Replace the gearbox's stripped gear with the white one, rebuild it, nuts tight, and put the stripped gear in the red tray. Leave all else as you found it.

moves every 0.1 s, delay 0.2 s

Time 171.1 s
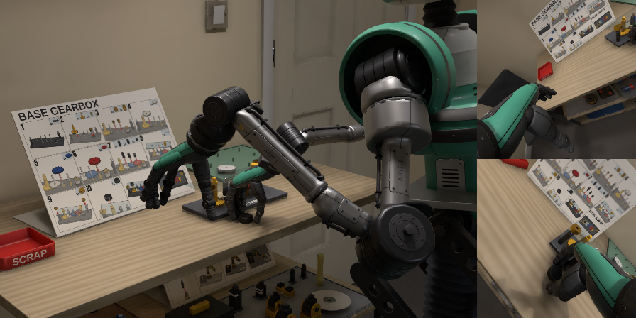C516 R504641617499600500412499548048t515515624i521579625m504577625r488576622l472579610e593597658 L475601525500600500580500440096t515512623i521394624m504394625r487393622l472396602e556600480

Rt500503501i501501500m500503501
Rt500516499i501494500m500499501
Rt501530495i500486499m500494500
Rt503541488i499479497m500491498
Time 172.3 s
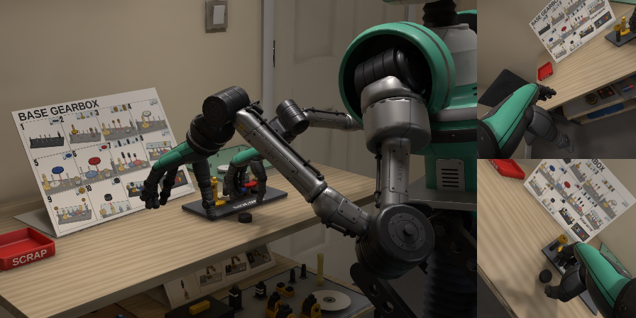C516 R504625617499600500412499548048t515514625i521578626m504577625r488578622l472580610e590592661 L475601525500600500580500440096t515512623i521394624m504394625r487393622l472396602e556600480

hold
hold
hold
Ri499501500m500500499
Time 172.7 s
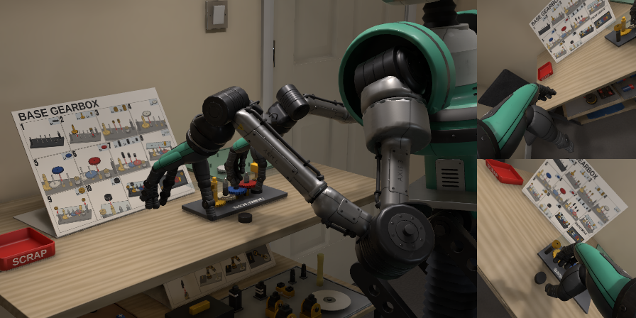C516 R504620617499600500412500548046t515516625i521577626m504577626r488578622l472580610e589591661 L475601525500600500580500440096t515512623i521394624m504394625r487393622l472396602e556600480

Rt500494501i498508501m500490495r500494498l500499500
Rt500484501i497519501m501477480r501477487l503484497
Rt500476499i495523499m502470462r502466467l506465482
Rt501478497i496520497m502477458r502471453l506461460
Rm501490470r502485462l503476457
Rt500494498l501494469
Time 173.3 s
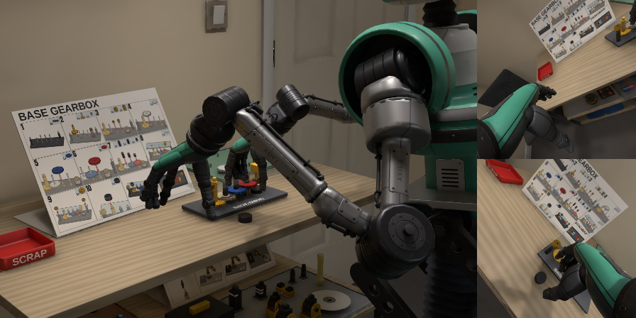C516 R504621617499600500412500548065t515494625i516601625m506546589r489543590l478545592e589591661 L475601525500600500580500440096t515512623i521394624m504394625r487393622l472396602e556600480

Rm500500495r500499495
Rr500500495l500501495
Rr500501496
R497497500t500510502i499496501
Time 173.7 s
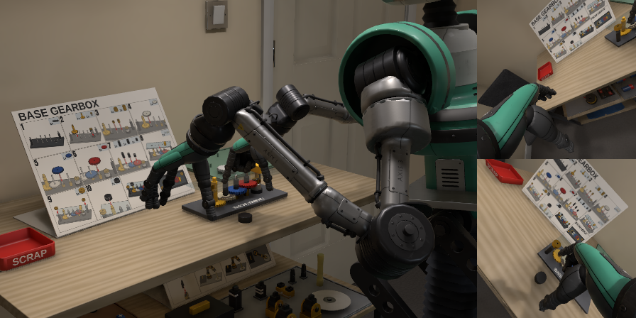C516 R504621617499600500412500548071t515488623i516604624m506544575r490539570l479539561e589591661 L475601525500600500580500440096t515512623i521394624m504394625r487393622l472396602e556600480

R492489502500502500500t500516502i499490501
R482483505500504500500t500517501i499488501
R468483509500506500500t500512500i500491500
R459486512501508499500t500511500i500491500
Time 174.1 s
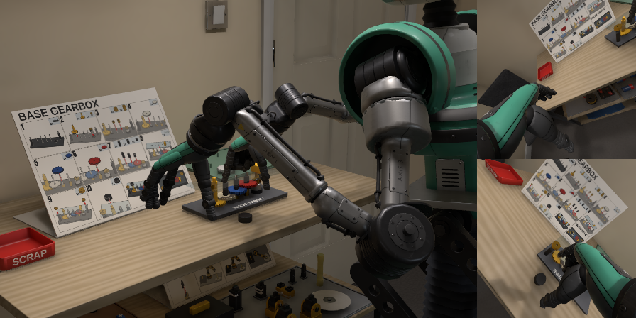C516 R502618618499600500413500549056t515499625i515596626m506544574r490540566l478539560e586589660 L475601525500600500580500440096t515512623i521394624m504394625r487393622l472396602e556600480

R457490512501509499500t500513500i500490500
R465497510500507500500t500513500i500490500
R480509506500504501500t500504500i500491500
R493515503t500502500i500491500
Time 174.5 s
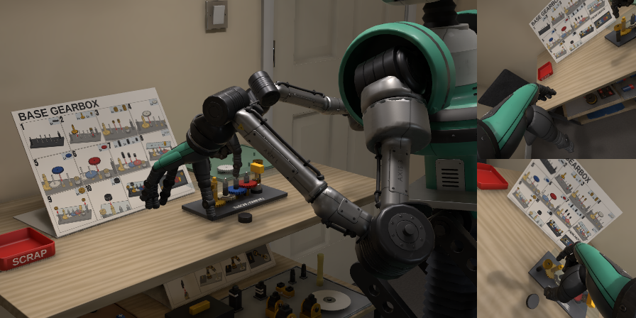C516 R486613622501600500419501559035t515514625i515584626m506544574r490540566l478539560e575583652 L475601525500600500580500440096t515512623i521394624m504394625r487393622l472396602e556600480

R499512500t500501500i500494500
hold
Rt501504499i501493498r500500499
Rt500502500i500499500
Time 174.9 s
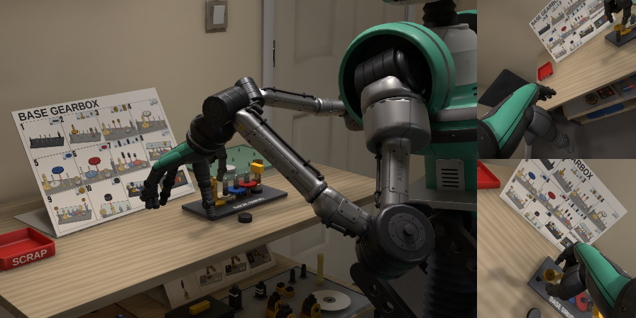C516 R482617623500600500420500560026t515518625i515575626m506544574r490540566l478539559e575584651 L475601525500600500580500440096t515512623i521394624m504394625r487393622l472396602e556600480

R501502501t500501500
R501507501
R501512501r500500501e503502502
R500514501
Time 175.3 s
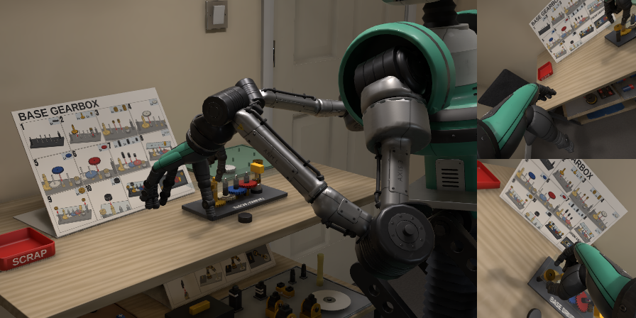C516 R483618624500600500420500560023t515521624i515574626m506544574r490540566l478539559e576585651 L475601525500600500580500440096t515512623i521394624m504394625r487393622l472396602e556600480

R500511501
R500506499
hold
hold
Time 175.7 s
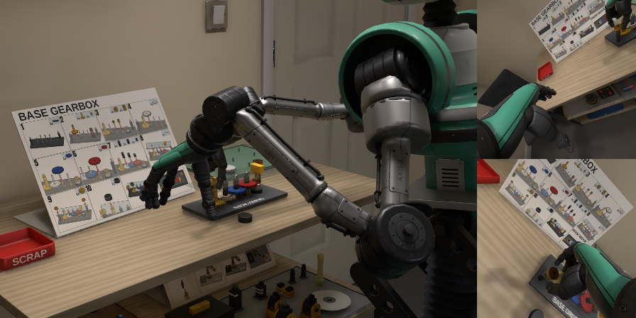C516 R483623624500600500420500560023t515521624i515574626m506544574r490540566l478539559e576586651 L475601525500600500580500440096t515512623i521394624m504394625r487393622l472396602e556600480

Rt500504500i500493499
Rt500505500
Ri500493500
Rt500504500i500495500
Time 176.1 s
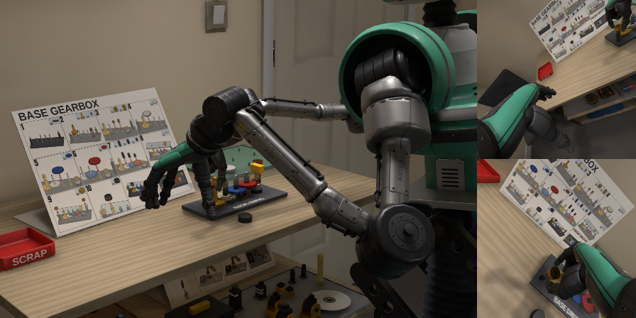C516 R483623624500600500420500560018t515523624i515569625m506544574r490540566l478539559e576586651 L475601525500600500580500440096t515512623i521394624m504394625r487393622l472396602e556600480

Rt500504500i500496500
Rt500504500i500496500
Rt499500500i500498500
Rt500507498i501491497m500500499r500500499l501500499
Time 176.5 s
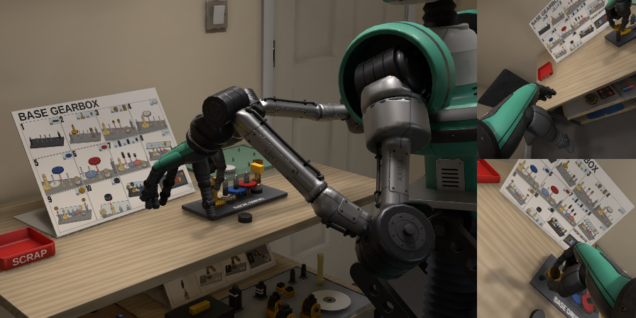C516 R483623624500600500420500560013t515527625i515566626m506544574r490540566l478539559e576586651 L475601525500600500580500440096t515512623i521394624m504394625r487393622l472396602e556600480

Rt502516495i503482494m500500497r500500497l501500497
Rt503524492i504475491
R501500500500495501500i504477491m500500497r500500497
R501499500500481501500t503523492i504477491m500500497r500500497l501501497
R500499500500469500500m500500497r500500497
R500499500500463500500m500500497r500500497
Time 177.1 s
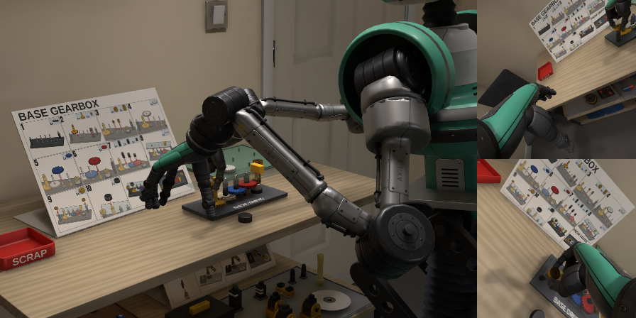C516 R483623624500600500417499556010t515529624i515564625m506544571r490540563l479539557e578586653 L475601525500600500580500440096t515512623i521394624m504394625r487393622l472396602e556600480

R500499500500462500500m500500497r500500497l500500498e512494521
R500499500499462500500
R500499500499468500500m500500497r500501497l500500498
R500499500499482501500
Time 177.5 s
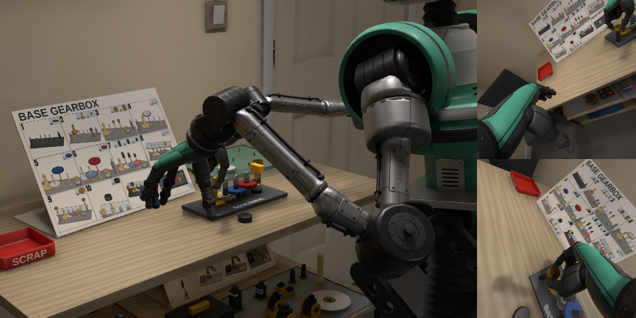C516 R483623624500600501400500507010t516529624i517564625m506544567r491540559l479540553e583584661 L475601525500600500580500440096t515512623i521394624m504394625r487393622l472396602e556600480

Rm500500497l500501499
Rm500501498r499501499l500501499
R500499499500500500500
Rt501514496i501486495
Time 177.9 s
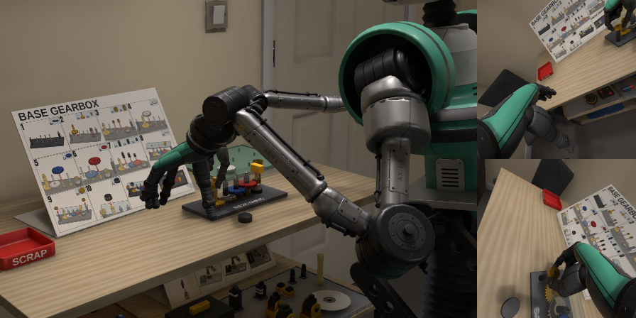C516 R482623624500600500401500485011t516529624i517564625m506544563r490541557l479541552e583583663 L475601525500600500580500440096t515512623i521394624m504394625r487393622l472396602e556600480

Rt500502499i500497499m500499501r501500500
Rt500499500i500501500l500499501
Rt500499500i501501500
Rt500499500i501502500
Rt500498500i500502500
Rt500494500i500507500m500500503r499499502l501500502
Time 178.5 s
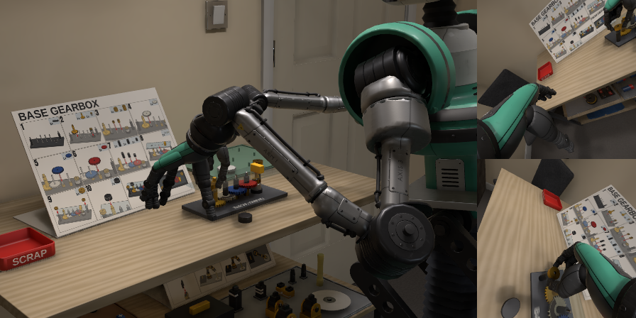C516 R482623624500600500401500485014t516526624i517566625m506544564r491541557l478540552e583583663 L475601525500600500580500440096t515512623i521394624m504394625r487393622l472396602e556600480

Ri499506500m500500506r499499504l501499503
Ri499505500m500500506l500499503
Rt499499500m500500506r500500506
R503500501i499501500m500500504l500500502
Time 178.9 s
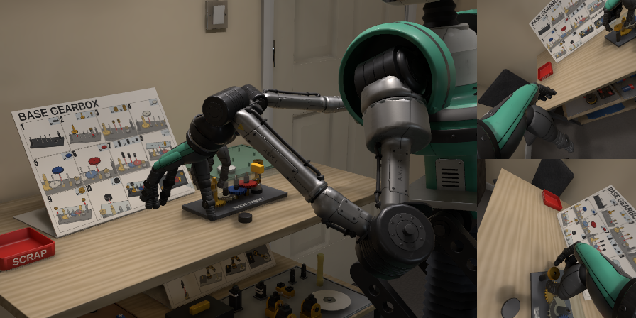C516 R482623624500600500401500485022t516521624i516572625m506543569r490540560l479539555e583583663 L475601525500600500580500440096t515512623i521394624m504394625r487393622l472396602e556600480

R510500501500500499500m500500503r500500504
R515500499r500500502l501500502
R513500493m500500501
R512500490l500500502
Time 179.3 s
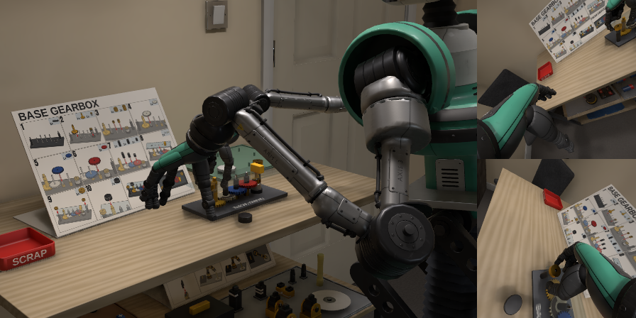C516 R486623623500600500401500485026t515521624i515579626m506543574r490540565l479539557e585584664 L475601525500600500580500440096t515512623i521394624m504394625r487393622l472396602e556600480

R514500491i501492499
R517500499i501491499l500500502
R517500507i500490499e512499512
R512499514
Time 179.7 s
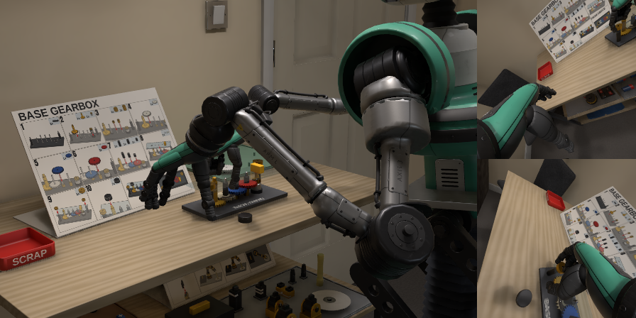C516 R492623621500600500401500485023t515521624i516573625m506543574r490540566l479539559e588586666 L475601525501600500580500440096t515512623i521394624m504394625r487393622l472396602e556600480

R504500518
R497500516i500502500
R490500513i500504501
R485499508i500505501
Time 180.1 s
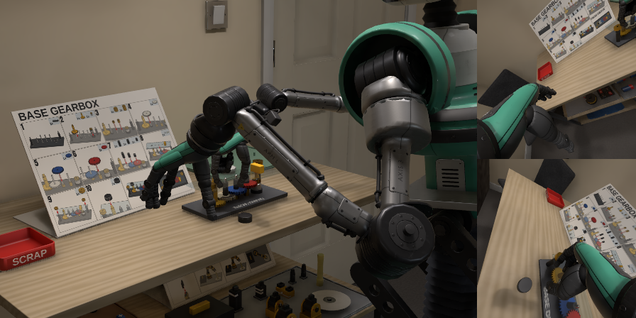C516 R494623627500600500401500485020t515521624i515568625m506543574r490540566l479539560e592585669 L475601525500600500580500440096t515512623i521394624m504394625r487393622l472396602e556600480

R482500501i499508501
R483501493i499510501
R488501484i499512501
R495500479i500510501
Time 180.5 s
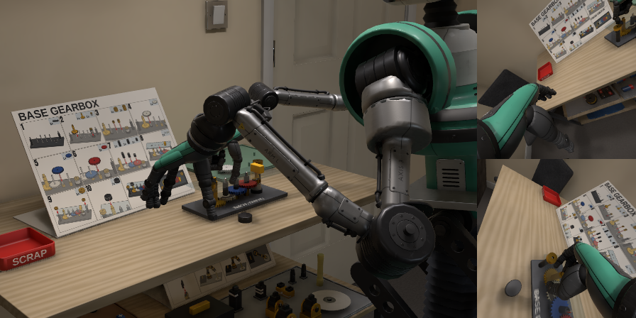C516 R488623629500600500401500485020t515521624i515569625m506543574r490540566l479539560e588583667 L475601525500600500580500440096t515512623i521394624m504394625r487393622l472396602e556600480

R503499478i501504501
R510499484i501499500
R515499492i501497500
R517500500i500495500
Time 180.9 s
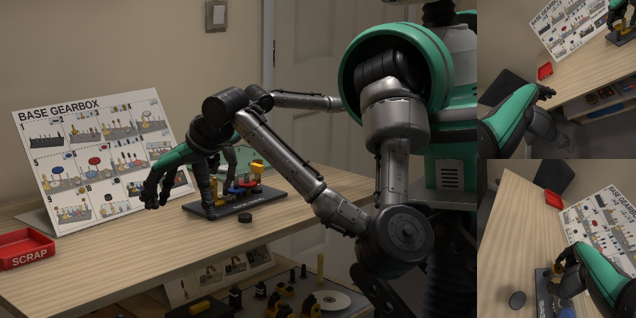C516 R488623621500600500401500485026t515521624i515579626m506543574r490540566l479539560e586584665 L475601525500600500580500440096t515512623i521394624m504394625r487393622l472396602e556600480

R516500507i500494500
R512500513i500491499
R505500518i499492499
R497500520i499495499
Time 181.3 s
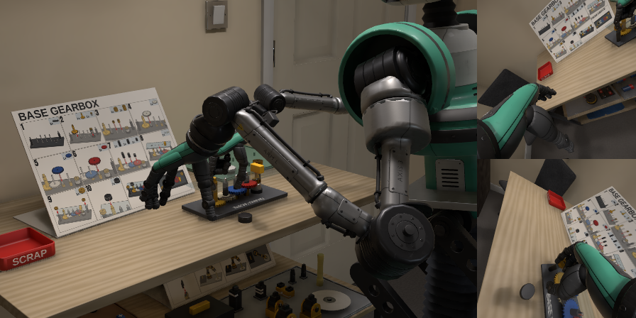C516 R494623622500600500401500484024t515521624i516575626m506543574r490540566l479539560e591585668 L475601525500600500580500440096t515512623i521394624m504394625r487393622l472396602e556600480

R489501516i498499500
R484501510
R482500501i499504501
R484499493i499507501
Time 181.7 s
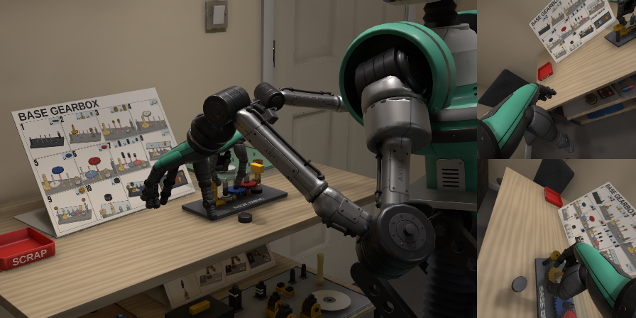C516 R490623629501600500401501485019t515521624i515565624m506543574r490540566l479539560e591584669 L475601525500600500580500440096t515512623i521394624m504394625r487393622l472396602e556600480

R488500485i499510501
R494500479i499511501
R502499476i500507501e495499495
R510499481
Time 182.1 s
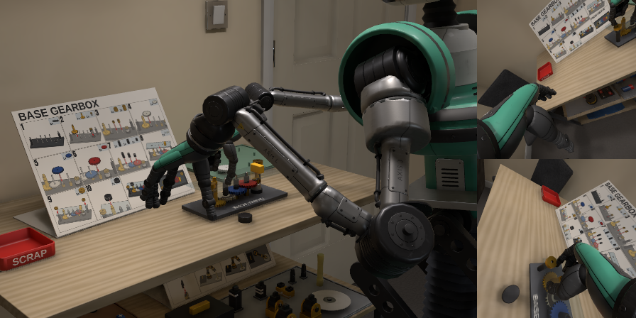C516 R486623626500600500401500485025t515521624i513578625m506543574r490540566l479539560e586584665 L475601526500600500580500440096t515512623i521394624m504394625r487393622l472396602e556600480

R516499490i502496500
R518500500i501495499
R516500508i501495499
R511500513i500494499
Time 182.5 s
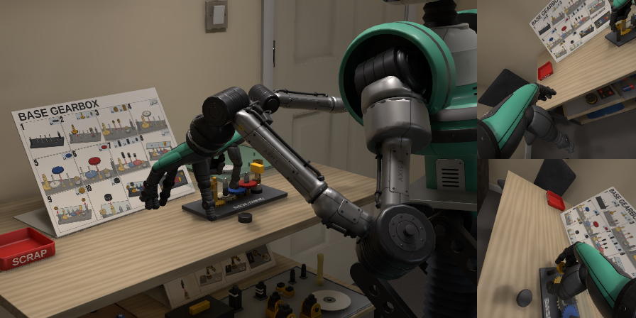C516 R491623620500600500401500485026t515521624i515579626m506543574r490540566l479539560e588585666 L475601525500600500580500440096t515512623i521394624m504394625r487393622l472396602e556599480

R504500518i499494500
R497500519
R489500517
R484500510
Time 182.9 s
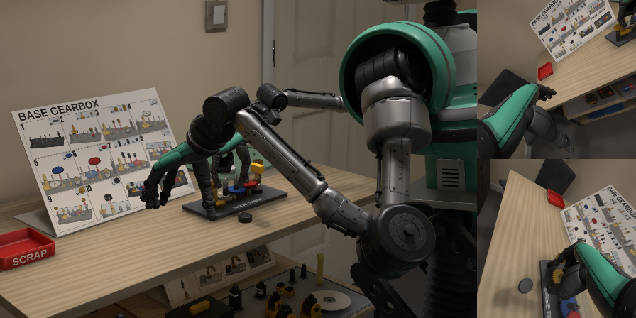C516 R494622626500600500401500484021t515521624i516569625m506543574r490540566l479539560e592585669 L475601525500600500580500440096t515512623i521394624m504394625r487393622l472396602e556599480

R481500502i498506500
R483500493i498508501
R487500485i499511501
R494500479i499510501
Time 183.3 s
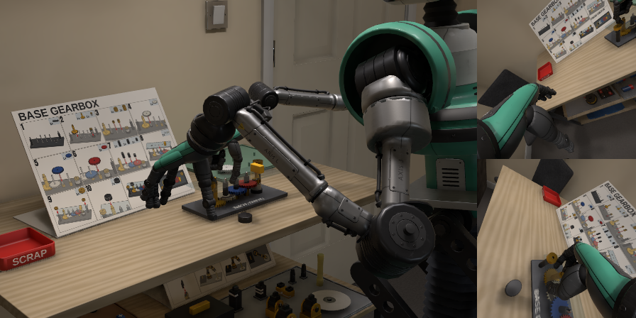C516 R488622629501600500401501485020t515521624i515567624m506543574r490540566l479539560e588583667 L475601525500600500580500440096t515512623i521394624m504394625r487393622l472396602e556599480

R503499477i500505500
R510499483i501499500
R515499491i502496500
R517500500i501495500
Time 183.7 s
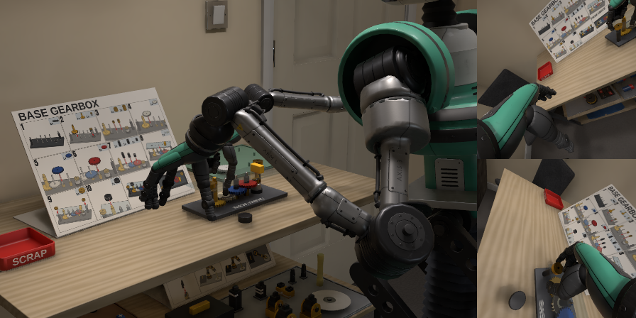C516 R488622621500600500401500485026t515521624i514580626m506543574r490540566l479539560e586584665 L475601525501600500580500440096t515512623i521394624m504394625r487393622l472396602e556599480

R516500507i501494500
R511500513i500493500
R504499518i500493499e507495510
R497499520i499496499
